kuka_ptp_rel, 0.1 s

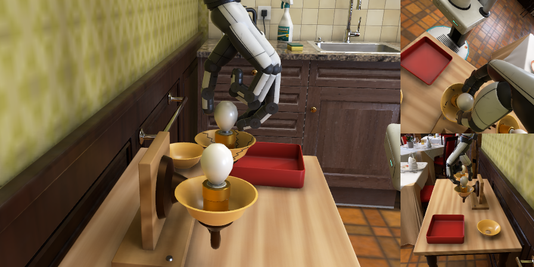R joints -42 37 60 -33 121 168, 519 408 201, 34 7 -94, -92 -20 -34, 47, tips 21 32 176, 34 101 178, 9 100 178, -14 57 94, -31 56 84. Torso joints 456. Camera 332 1119 413, 30 -90 -33, -95 -32 1

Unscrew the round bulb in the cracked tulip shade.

PTP_REL {A1 -0.03, A2 -0.08, A3 0.15, A4 0.08, A5 -0.12, A6 0.08}
GRIP(45.8)
SET_thumb({thumb_x -0.1, thumb_y 1.0, thumb_z 0.0})
SET_middle({middle_x 0.0, middle_y -1.4, middle_z 0.0})
